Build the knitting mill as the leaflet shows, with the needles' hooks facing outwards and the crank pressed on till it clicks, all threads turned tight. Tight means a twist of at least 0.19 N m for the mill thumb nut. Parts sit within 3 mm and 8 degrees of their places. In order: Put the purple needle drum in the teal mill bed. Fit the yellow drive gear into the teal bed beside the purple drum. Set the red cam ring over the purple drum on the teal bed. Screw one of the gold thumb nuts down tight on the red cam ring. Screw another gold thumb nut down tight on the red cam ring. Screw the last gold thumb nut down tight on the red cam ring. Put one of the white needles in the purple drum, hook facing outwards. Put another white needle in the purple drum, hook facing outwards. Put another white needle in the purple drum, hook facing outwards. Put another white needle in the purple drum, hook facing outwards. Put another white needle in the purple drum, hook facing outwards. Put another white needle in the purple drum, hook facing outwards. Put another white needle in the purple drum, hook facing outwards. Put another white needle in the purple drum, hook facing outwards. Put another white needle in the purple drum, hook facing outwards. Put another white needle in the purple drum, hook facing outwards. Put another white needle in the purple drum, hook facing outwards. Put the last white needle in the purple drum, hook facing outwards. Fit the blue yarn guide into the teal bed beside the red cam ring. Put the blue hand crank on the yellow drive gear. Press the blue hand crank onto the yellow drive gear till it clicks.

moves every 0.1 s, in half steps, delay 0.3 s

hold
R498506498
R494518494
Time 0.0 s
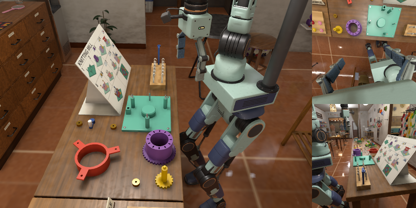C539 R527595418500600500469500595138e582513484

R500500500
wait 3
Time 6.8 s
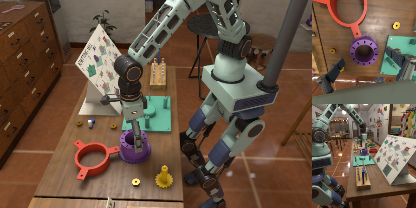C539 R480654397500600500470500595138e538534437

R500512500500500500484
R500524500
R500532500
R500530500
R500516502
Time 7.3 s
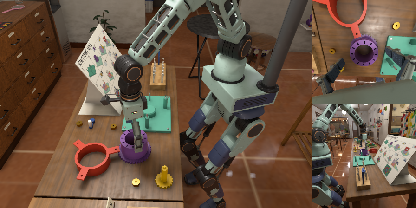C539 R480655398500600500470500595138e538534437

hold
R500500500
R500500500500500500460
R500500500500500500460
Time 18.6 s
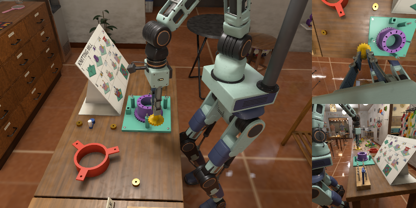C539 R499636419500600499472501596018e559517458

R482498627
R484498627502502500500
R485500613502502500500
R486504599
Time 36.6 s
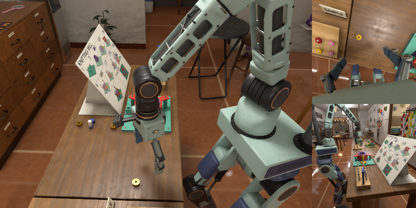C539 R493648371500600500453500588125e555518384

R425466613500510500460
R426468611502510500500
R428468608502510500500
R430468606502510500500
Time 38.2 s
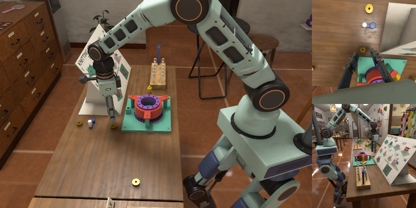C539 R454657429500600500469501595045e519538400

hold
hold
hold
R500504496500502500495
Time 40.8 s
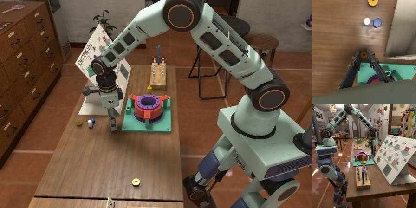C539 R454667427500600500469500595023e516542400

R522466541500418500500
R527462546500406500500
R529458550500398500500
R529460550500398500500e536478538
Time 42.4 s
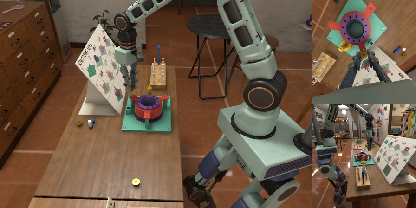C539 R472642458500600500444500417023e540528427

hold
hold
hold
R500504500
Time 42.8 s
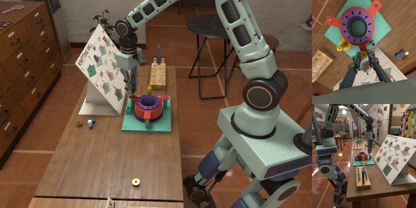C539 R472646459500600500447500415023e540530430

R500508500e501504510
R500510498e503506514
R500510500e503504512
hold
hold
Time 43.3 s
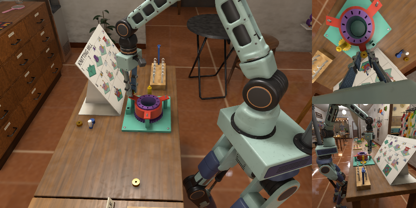C539 R472647459500600500447500415023e540530431

hold
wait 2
R500506500
R500510500500502500500e501506512
R500508500500516500500e503506514
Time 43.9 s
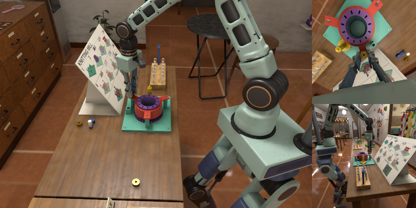C539 R472648459500600500447500415023e540531432

R500502502500534500500
R498502502500558500500
R498502502500578500500
R498502502500594500500
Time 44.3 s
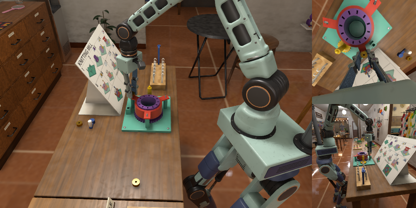C539 R472650459500600500440500420023e540531434

R498502502500604500500
R498502502500610500500
R498502502500612500500
R498502502500612500500
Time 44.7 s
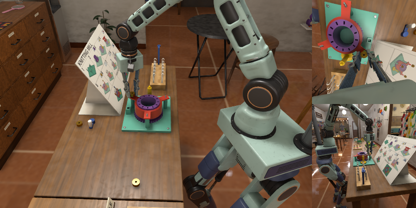C539 R472650459500600500405500468023e539531430

R498502502500612498500
R498502502500614498500
R498502502500614500500
R498502502500612500500
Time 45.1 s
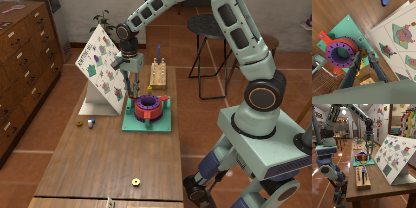C539 R472650459500600500412500548023e536530425

R498502502500612498500
R498502502500612498500
R498502502500612500500
R498502502500614500500
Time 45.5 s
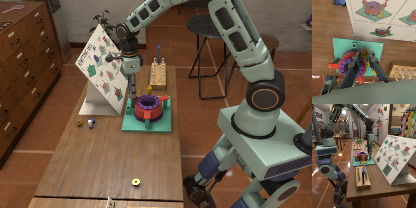C539 R472650459500600500477500597023e533531420

R498502502500610500500
R498502502500612500500
R498502502500614500500
R498500502500612500500
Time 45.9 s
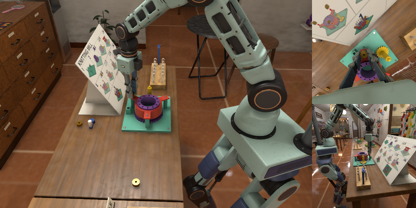C539 R472650458500600500555500583023e529532414

R498500502500610500500
R498500502500612500500
R498500502500612500500
R500500502500612500500
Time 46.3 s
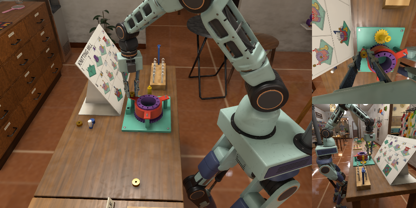C539 R472650458500600499599500515023e526533408

R500500502500610500500
R500500502500602500500e476522467
R498500502500590500500
R498500502500568500500
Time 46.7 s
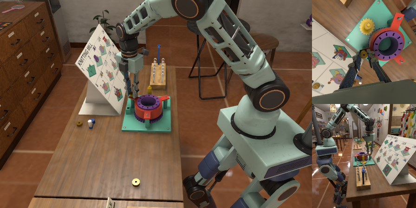C539 R472650458500600499578500437023e522536402

R498500502500546500500
R500500502500524500500
hold
hold
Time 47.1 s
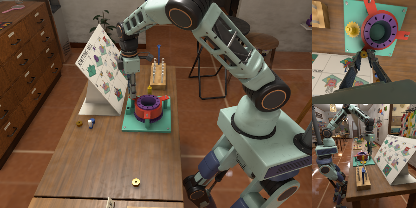C539 R472650458500600499530499404023e518540397

R498500502500484500510
R498500502500462500509
R500500502500438500500
R502500500500420498500
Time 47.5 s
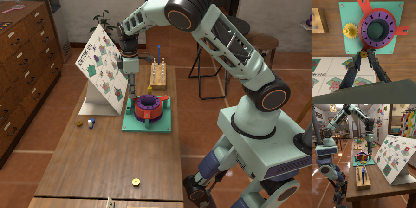C539 R472650458500600499524499403023e518540396

R500500498500404500500
R498500500500392500500
R502500500500384500500
R500500500500386500500
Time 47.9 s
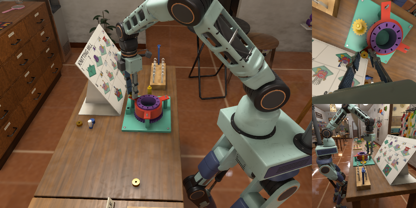C539 R472650459500600499568499427032e520538399

R500500500500384500500
R500500500500386500500
R500498500498386500500
R500498498498384500500
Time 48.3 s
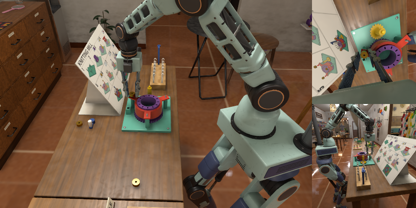C539 R472650459500600500600500503032e524535406

R500500500500384500500
R500500500500384500500
R500500500500386500500
R500500500500384500500
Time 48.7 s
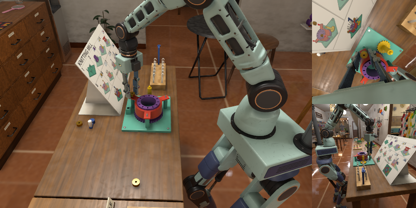C539 R472650459500600499563500578032e528532412

R502500500500384500500
R500500500498386500500
R500500498498386500500
R500500498500384502500
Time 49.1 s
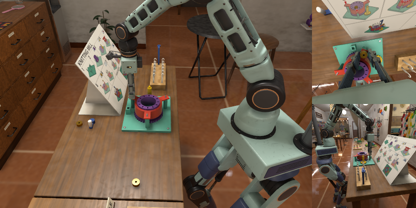C539 R472650459501600500482500598032e532531418

R500498500500386502500
R500500500500384500500
R500502500500384500500e509502521
R500500500498388500500
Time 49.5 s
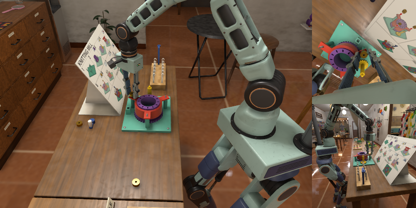C539 R472650458500600500414500551032e535530424

R500498498498398500500
R500500500500410502500
R500500500500430502500
R500500500500454500468
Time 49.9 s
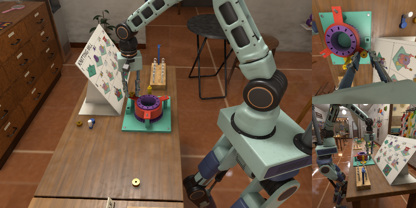C539 R472650459500600499405500469032e538531429

R500500500500492500500
R500500500500528500500
R500500500500560500500
R500500500500580500500
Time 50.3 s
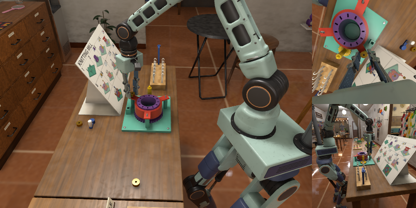C539 R472650459501600500428500431025e540531433

R500500500500598500500
R500500500500608500500
R500500500500614498500
R500500500500618498500
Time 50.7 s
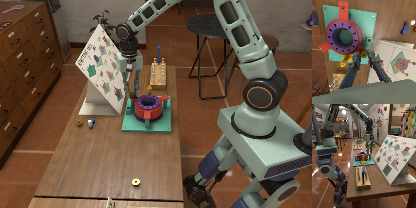C539 R472650459500600500404500473024e539531430

R500500500500616498500
R500500500500614498500
R500500500500616498500
R500500500500614498500
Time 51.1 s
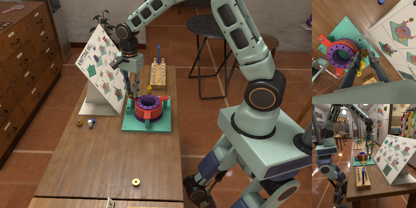C539 R472650459500600500416500554024e536530425

R500500500500614498500
R500500500500616498500
R500500500500616500500
R500498500500616500500
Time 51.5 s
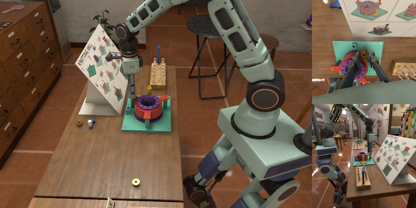C539 R472650458500600500486500599024e532531419

R500498500500614500500
R500498500500614500500
R500498500500616500500
R500498500500614500500
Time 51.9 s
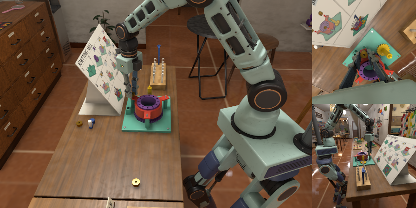C539 R472650458500600500566500575024e529532413

R500498500500616500500
R500498500500616500500
R500498500500614500500e476518463
R500498500500612500500
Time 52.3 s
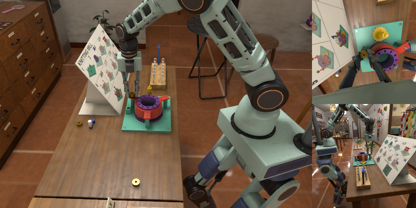C539 R472650458500600499600500498024e525534407

R500498500500602500500
R500498500500592500500
R500498500500568498500
R500498500500548500500
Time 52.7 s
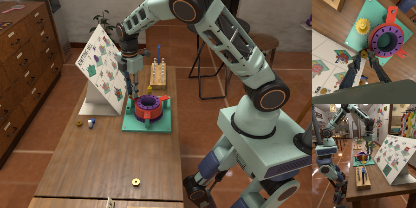C539 R472650458500600499565499424024e521537400

R500498500500524500500
R500498500500508500500
hold
hold
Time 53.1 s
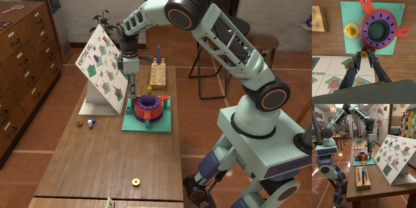C539 R472650458500600499524499403024e518540396

hold
hold
R500496500
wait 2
R500496500500482500510
R500496500500462500508
R500496500500440500500
R502498500500420500500
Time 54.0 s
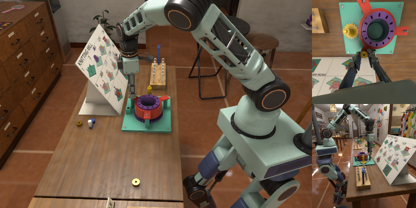C539 R472650458500600499523499403024e518540396

R500500500500402500500
R500502500500392500500
R500500500500388500500
R500500500500386500500
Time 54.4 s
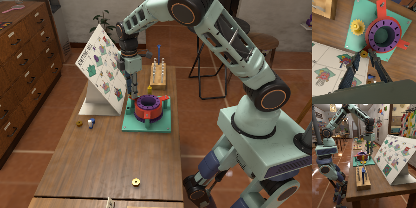C539 R472650458500600499562500421032e520538399

R500500500500386500500
R500500500500382500500
R500500500500384500500
R502500500500386500500
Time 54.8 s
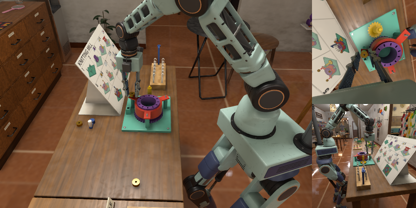C539 R472650458500600500600500491032e524534406

R500500500500386500500
R500500500500386500500
R500502500500384500500
R500500500500386500500
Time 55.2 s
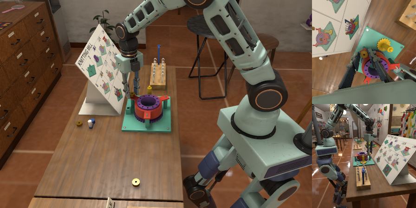C539 R472650458500600500571500571032e529532412

R500500500500384500500
R500500500500384500500
R500500500500384500500
R500500500500386500500
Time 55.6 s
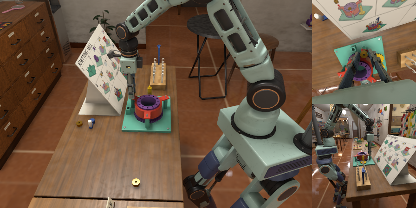C539 R472650459500600500493500600032e532531418

R500500500498384500500
R500500500498386500500e511502521
R500500500500384502500
R500500498500386502500
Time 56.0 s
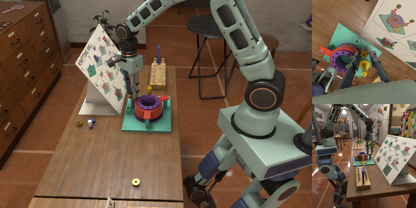C539 R472650459500600500419500559032e535530424

R500500500500396500500
R500502500500412500500
R500500500500430500500
R500500500500454502468
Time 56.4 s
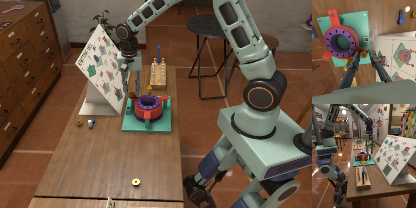C539 R472650459500600500403500477032e538531429

R500500500500492500500
R500500500500528500500
R500500500500558500500
R500500500500580500500
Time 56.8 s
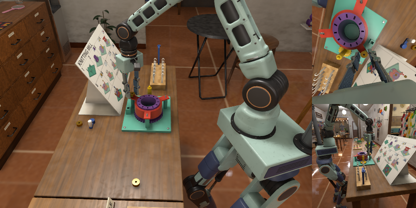C539 R472650459500600500427500432032e540531433

R500500500500598500500
R500500500500608498500
R500500500500614498500
R500500500500616498500
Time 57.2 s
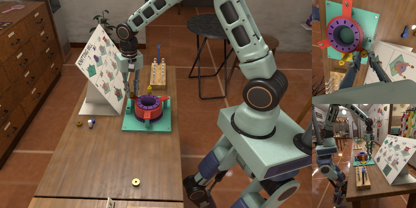C539 R472650459500600500407500464023e539531430

R500500500500614498500
R500500500500614498500
R500500500500616498500
R498500500500614498500
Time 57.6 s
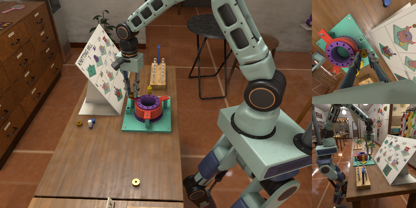C539 R472650459500600500411500545023e536530424

R498500500500616498500
R498500500500616500500
R500500500500616500500
R500498500500614500500
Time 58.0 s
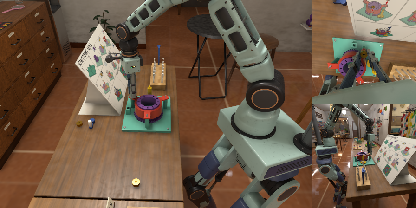C539 R472650459500600500475500597023e532531419

R500498500500614500500
R500498502500614500500
R500498502500614500500
R500498502500614500500
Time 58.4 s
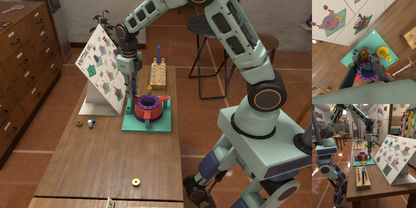C539 R472650458500600500558500581023e529532413

R500498502500616500500
R500498502500616500500
R500498502500616500500e476518463
R500498502500614498500
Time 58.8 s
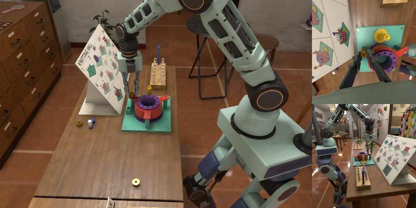C539 R472650458500600499600500509023e525534407

R500498502502602498500
R500498502502590498500
R500498502500568500500
R500498502500548500500
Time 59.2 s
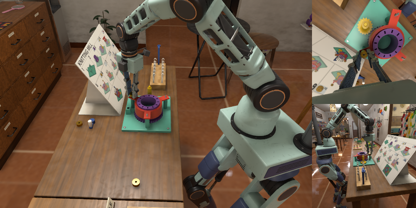C539 R472650458500600499572499430023e520537400

R500498502500526500500
hold
hold
R500498500500482500510
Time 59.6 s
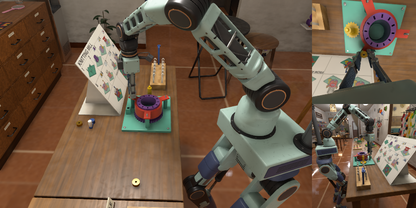C539 R472650458500600499527499404023e518540396

R500498500500462500509
R500498500500438500500
R502502500500418498500
R502500500500400500500
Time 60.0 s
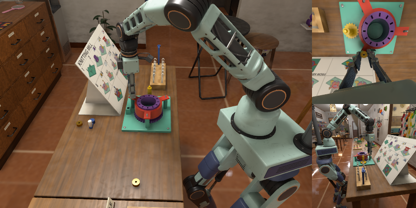C539 R472650458500600499527499404023e518540396

R500500500500392500500
R500500500500386500500
R500502500500384500500
R500500500500386500500
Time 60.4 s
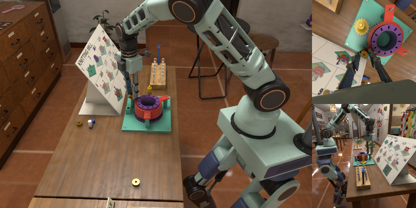C539 R472650458500600499575499434032e521537401

R502500500500386500500
R500500500500386500500
R500500500498386500500
R500500500498386500500
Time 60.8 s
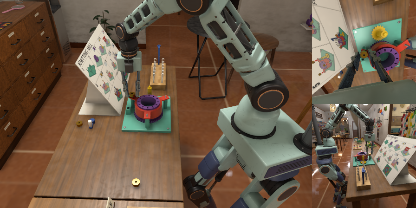C539 R472650458501600500599500514032e525534407

R500500500500386500500
R500500500500386500500
R500500500500384500500
R500500500500384500500
